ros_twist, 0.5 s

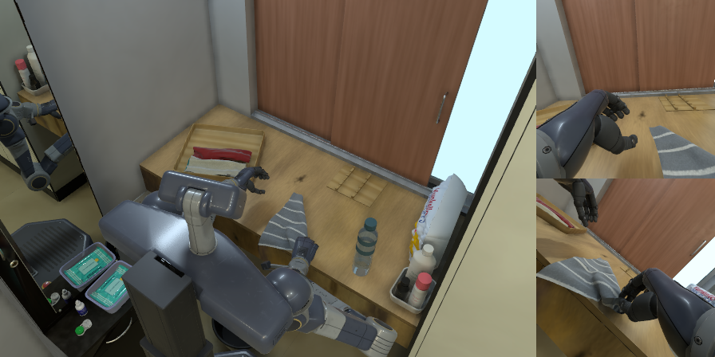R 449 -24 843, 49 20 -85, 80 29 53, 0, tips 17 46 121, 22 59 126, 4 55 124, -13 51 122, -28 53 109. L 567 235 919, 56 -42 -71, -82 -36 -44, 42, tips 15 -18 125, 21 -75 125, 4 -75 125, -13 -76 122, -27 -78 109. Base. Camera -413 -544 2235, 55 43 -72, 60 -80 -1

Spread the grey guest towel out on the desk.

right_twist: {linear: {x: 0.002, y: -0.007, z: -0.002}, angular: {x: 0.00, y: 0.00, z: -0.02}}
right_gripper: {position: 0.000}
right_thumb: {thumb_x: 0.000, thumb_y: 0.000, thumb_z: 0.000}
right_index: {index_x: 0.000, index_y: 0.000, index_z: 0.000}
right_middle: {middle_x: 0.000, middle_y: 0.000, middle_z: 0.000}
right_ring: {ring_x: 0.000, ring_y: 0.000, ring_z: 0.000}
right_little: {little_x: 0.000, little_y: 0.000, little_z: 0.000}
left_twist: {linear: {x: -0.119, y: -0.049, z: -0.013}, angular: {x: 0.28, y: -0.16, z: -0.03}}
left_gripper: {position: 0.042}
left_thumb: {thumb_x: 0.000, thumb_y: 0.000, thumb_z: 0.000}
left_index: {index_x: 0.000, index_y: 0.000, index_z: 0.000}
left_middle: {middle_x: 0.000, middle_y: 0.000, middle_z: 0.000}
left_ring: {ring_x: 0.000, ring_y: 0.000, ring_z: 0.000}
left_little: {little_x: 0.000, little_y: 0.000, little_z: 0.000}
cmd_vel: {linear: {x: 0.000, y: 0.000}, angular: {z: 0.000}}
